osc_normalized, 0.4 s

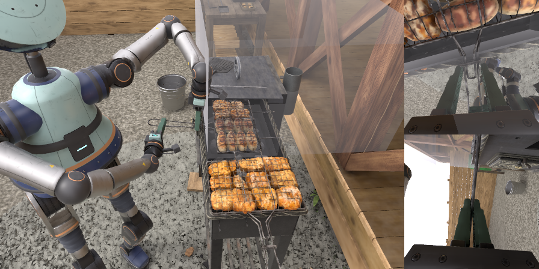R 156 330 992, -57 82 0, 0 0 -100, 4. L 274 401 1003, -8 -4 -100, 57 -82 -2, 33. Camera 897 -269 1744, -50 56 -66, 75 66 0

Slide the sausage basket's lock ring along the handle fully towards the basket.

[0.013, 0.007, 0.000, 0.000, -0.005, 0.001, 0.45, -0.050, -0.034, 0.013, -0.011, 0.001, -0.004, -0.19]
